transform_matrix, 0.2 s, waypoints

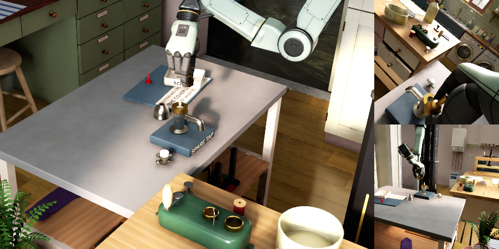R 445 252 181, -6 -2 -100, -38 92 0, 17, tips 20 31 148, 20 80 150, 8 54 76, -14 51 68. Base. Camera -598 1517 1029, 54 -66 -52, -76 -65 5
matrix: -0.922 -0.384 -0.056 0.445 -0.383 0.923 -0.024 0.252 0.061 0.000 -0.998 0.181; gripper: 0.017; thumb: 0.020 0.031 0.148; index: 0.020 0.080 0.150; middle: 0.008 0.054 0.076; ring: -0.014 0.051 0.068
base: 0.000 0.000 0.000

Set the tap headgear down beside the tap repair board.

matrix: -0.954 -0.293 -0.058 0.460 -0.292 0.956 -0.019 0.206 0.061 -0.001 -0.998 0.165; gripper: 0.001; thumb: 0.021 0.046 0.144; index: 0.023 0.064 0.146; middle: 0.009 0.054 0.076; ring: -0.014 0.051 0.067
